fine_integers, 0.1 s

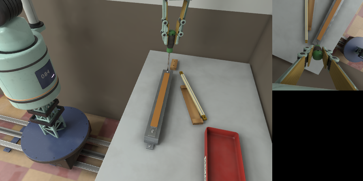R 762 99 224, 0 0 -100, -94 -33 0, 32. Camera 815 -641 600, -20 70 -68, 96 27 -1
76161,9937,22358,-25607,18164,-27,3175

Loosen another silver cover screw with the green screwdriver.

76262,10121,22345,-21835,22564,-33,15
